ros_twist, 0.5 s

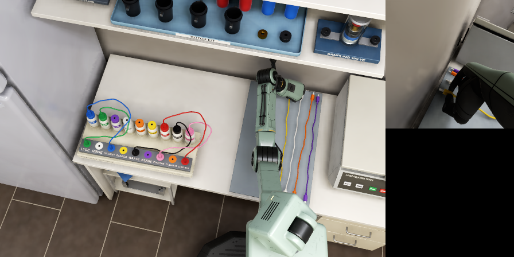R 801 -144 779, 25 -4 -97, -17 -99 0, 0, tips 23 41 128, 25 68 130, 8 54 76, -13 51 68. Base. Camera -177 210 2530, 41 4 -91, 6 -100 -2

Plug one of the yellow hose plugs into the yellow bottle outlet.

twist: {linear: {x: -0.003, y: 0.000, z: 0.010}, angular: {x: 0.00, y: 0.00, z: 0.00}}
gripper: {position: 0.000}
thumb: {thumb_x: 0.000, thumb_y: 0.000, thumb_z: 0.000}
index: {index_x: 0.000, index_y: 0.000, index_z: 0.000}
middle: {middle_x: 0.000, middle_y: 0.000, middle_z: 0.000}
ring: {ring_x: 0.000, ring_y: 0.000, ring_z: 0.000}
cmd_vel: {linear: {x: 0.000, y: 0.000}, angular: {z: 0.000}}
